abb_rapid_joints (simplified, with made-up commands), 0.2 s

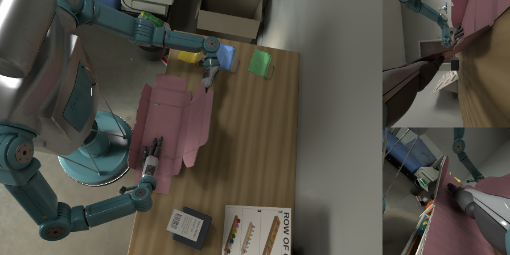R joints 21 36 -32 93 89 -62 -74, 403 -135 756, 4 31 -95, 8 95 31, 31, tips 55 104 74, 26 144 96, 3 155 100. L joints 49 17 -14 49 100 -79 -139, 618 136 878, 60 -59 -55, 45 81 -38, 29, tips 54 -105 74, 27 -144 96, 4 -154 102. Torso joints 293. Base. Camera 501 -336 1919, 3 31 -95, 99 15 8
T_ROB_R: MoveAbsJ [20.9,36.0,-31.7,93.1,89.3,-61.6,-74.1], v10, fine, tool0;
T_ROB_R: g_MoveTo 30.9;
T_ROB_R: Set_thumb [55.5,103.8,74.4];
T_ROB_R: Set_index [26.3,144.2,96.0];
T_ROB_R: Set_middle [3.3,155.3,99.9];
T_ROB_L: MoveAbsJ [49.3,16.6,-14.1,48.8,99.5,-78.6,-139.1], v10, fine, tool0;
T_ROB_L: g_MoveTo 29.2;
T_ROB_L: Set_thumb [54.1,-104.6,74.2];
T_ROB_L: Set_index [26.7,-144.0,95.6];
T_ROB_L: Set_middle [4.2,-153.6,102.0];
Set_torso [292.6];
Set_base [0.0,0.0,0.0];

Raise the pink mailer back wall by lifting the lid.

T_ROB_R: MoveAbsJ [21.8,36.2,-33.6,93.1,85.1,-61.6,-70.7], v40, fine, tool0;
T_ROB_R: g_MoveTo 15.5;
T_ROB_R: Set_thumb [55.8,104.4,74.7];
T_ROB_R: Set_index [24.9,133.1,107.0];
T_ROB_R: Set_middle [4.3,134.3,119.4];
T_ROB_L: MoveAbsJ [47.7,19.4,-16.8,57.3,100.8,-78.9,-142.0], v200, fine, tool0;
T_ROB_L: g_MoveTo 30.4;
T_ROB_L: Set_thumb [55.3,-104.0,74.7];
T_ROB_L: Set_index [26.6,-145.0,94.6];
T_ROB_L: Set_middle [3.6,-153.5,101.9];
Set_base [0.1,0.0,0.0];
